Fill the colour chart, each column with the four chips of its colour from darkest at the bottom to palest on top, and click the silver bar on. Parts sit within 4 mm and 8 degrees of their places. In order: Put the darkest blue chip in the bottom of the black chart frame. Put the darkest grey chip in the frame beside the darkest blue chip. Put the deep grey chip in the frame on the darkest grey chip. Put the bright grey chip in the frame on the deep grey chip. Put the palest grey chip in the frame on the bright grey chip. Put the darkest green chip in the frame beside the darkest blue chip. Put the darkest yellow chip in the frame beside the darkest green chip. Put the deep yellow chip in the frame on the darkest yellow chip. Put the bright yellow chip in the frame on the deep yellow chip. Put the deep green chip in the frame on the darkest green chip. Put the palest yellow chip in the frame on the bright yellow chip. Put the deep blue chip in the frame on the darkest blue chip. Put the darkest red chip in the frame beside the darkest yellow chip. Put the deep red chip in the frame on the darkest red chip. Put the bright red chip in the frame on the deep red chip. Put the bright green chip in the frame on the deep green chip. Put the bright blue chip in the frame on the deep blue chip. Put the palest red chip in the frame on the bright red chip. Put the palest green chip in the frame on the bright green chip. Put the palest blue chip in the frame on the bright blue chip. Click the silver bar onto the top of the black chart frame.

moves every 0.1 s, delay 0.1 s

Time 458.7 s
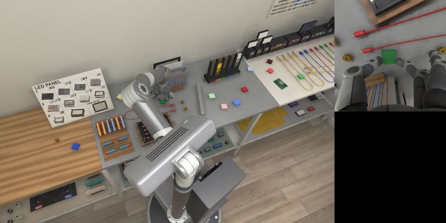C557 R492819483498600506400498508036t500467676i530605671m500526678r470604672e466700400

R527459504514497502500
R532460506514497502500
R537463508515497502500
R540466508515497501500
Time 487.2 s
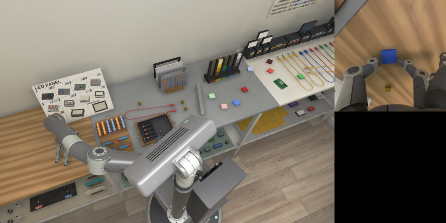C557 R353828398500600499469500405037t500467676i530625657m500527679r470625657e428736339

Rt500506499i500493506m500492498r500493506
R500502499i500492506r500492506
R501497497i500492506r500492506
R503491495i500492506r500492506
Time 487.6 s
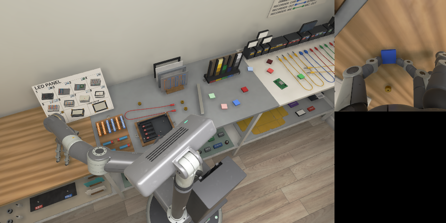C557 R353828398500600500469500405036t500467676i530617663m500525678r470617664e428736339

R506480494500500501500t500506499i500492505r500492505
R511472495i500492505r500493504
R520468499501500501500i500493504
R530467505502500502500i500493504r500495503e509473473
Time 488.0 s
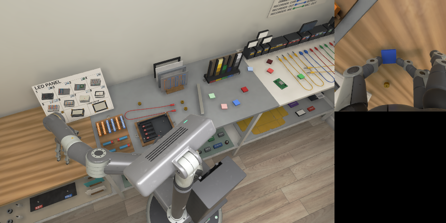C557 R356820396499600499469499405035t500467676i530607670m500526678r470607670e429729333

R538469509503500503500r500495503
R543472514504500504500
R545476518505500504500
R546479520505499505500
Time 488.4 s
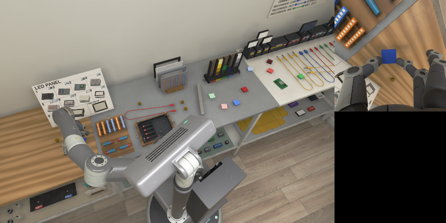C557 R371807400494600504469502405035t500467676i530601673m500526678r470601673e435716321

R547481520506499505500e512483481
R547483521506500505500e511486484
R547485521505500505500e511485489
R548485522505500506500e510486494
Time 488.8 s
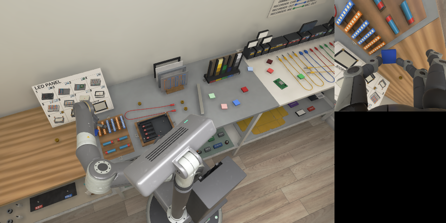C557 R392798409484598512470507405035t500467676i530601674m500526678r470601674e440707313

R547485523505500506500
R547487522505501506500
R547488522505501506500
R548488523505501506500e504488508
